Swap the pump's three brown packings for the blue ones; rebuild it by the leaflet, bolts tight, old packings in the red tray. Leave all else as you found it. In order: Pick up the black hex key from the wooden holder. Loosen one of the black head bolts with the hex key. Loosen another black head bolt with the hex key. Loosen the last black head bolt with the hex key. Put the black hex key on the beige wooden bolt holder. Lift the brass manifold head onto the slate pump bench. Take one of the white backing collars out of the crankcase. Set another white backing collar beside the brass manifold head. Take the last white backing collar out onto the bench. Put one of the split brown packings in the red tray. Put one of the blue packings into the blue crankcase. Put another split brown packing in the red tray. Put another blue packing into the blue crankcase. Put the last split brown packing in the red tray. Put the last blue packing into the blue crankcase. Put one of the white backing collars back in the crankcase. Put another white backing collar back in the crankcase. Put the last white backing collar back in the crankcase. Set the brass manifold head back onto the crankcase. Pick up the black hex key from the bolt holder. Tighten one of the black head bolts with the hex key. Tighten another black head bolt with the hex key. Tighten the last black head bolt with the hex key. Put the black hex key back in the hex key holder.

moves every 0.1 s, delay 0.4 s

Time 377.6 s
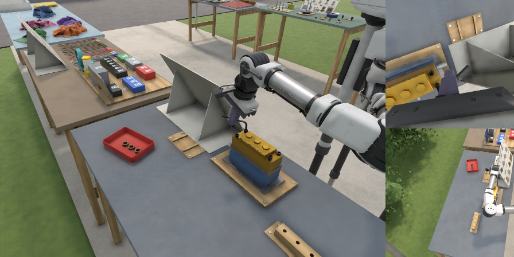C536 R533625429484596522451473583000e596582345

R521500470490500492500
R501500461492500493500e512496495
R481500461495500496500e507504495
R459501474501500500500
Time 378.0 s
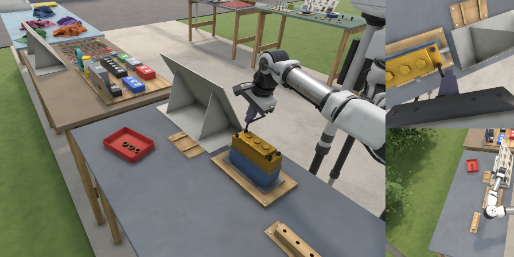C536 R548625430486597518451478584000e601579342

R447502490506500504500
R450502517509500506500
R462501535509500507500
R480501532
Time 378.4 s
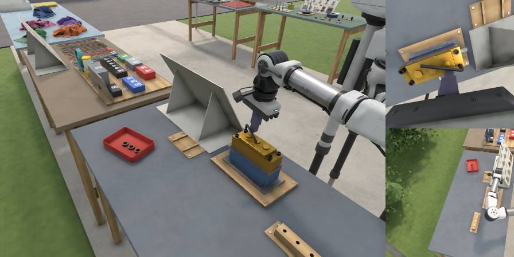C536 R546624415494599509449489585000e606577340

R493500514502500503500
R499500502
hold
R500500501
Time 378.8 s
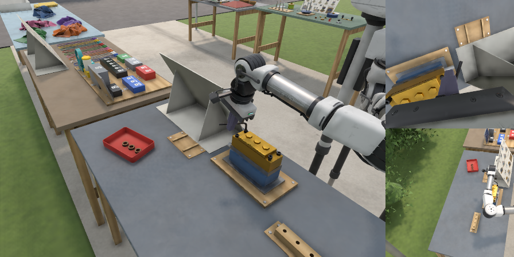C536 R529625422487597520450476584000e597581344

hold
hold
R500500501
hold
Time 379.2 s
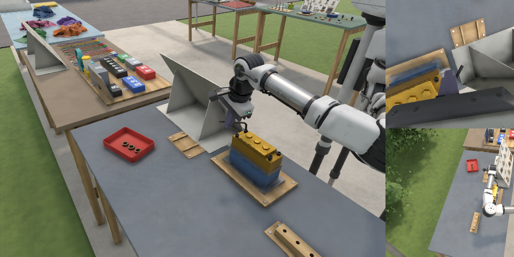C536 R528625424485597520451475583000e596582345

hold
hold
R510499510501500501500
R522498519503500502500
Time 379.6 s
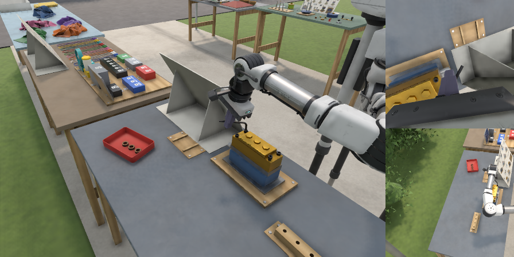C536 R528625424485597520451475583000e595582345

R532498519
R535499511
R537500505498500498500e511497494
R537500498494500495500
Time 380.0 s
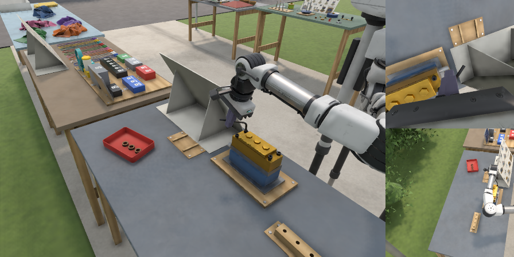C536 R530625427485596521451474583000e596582345

R531500485491500493500
R521500470489500492500
R501501461492500494500
R481500461495500496500
